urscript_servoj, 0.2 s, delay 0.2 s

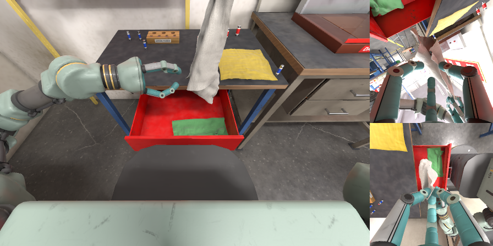R joints 141 12 -103 61 -105 147 24, 457 -85 1146, 0 0 -100, -87 50 0, 0, tips 0 -9 148, 5 5 149, -5 5 148. L joints 68 55 -59 135 -112 36 94, 438 26 949, 33 -92 -21, 94 34 0, 36, tips 0 26 146, 22 -13 146, -22 -13 146. Torso joints 161. Base. Head 0 55. Camera 105 -7 1186, 56 0 -83, 0 -100 -1
servoj([2.4530, 0.2059, -1.7902, 1.0728, -1.8278, 2.5603, 0.4151]) # right
rq_move(255) # right
set_thumb([0.000, -0.009, 0.148]) # right
set_index([0.005, 0.005, 0.149]) # right
set_middle([-0.005, 0.005, 0.148]) # right
servoj([1.1938, 0.9567, -1.0256, 2.3604, -1.9544, 0.6200, 1.6359]) # left
rq_move(191) # left
set_thumb([0.000, 0.026, 0.146]) # left
set_index([0.022, -0.013, 0.146]) # left
set_middle([-0.022, -0.013, 0.146]) # left
set_torso([0.161])
set_base([0.000, 0.000, 0.0000])
set_head([-0.0017, 0.9609])

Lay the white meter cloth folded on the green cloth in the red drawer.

rq_move(226) # right
set_thumb([0.000, 0.011, 0.138]) # right
set_index([-0.017, -0.009, 0.132]) # right
set_middle([0.016, -0.009, 0.132]) # right
servoj([1.1774, 0.8692, -1.0312, 2.3400, -2.0859, 0.6533, 1.7040]) # left
rq_move(190) # left
set_index([0.023, -0.013, 0.147]) # left
set_base([0.000, 0.000, -0.0002])
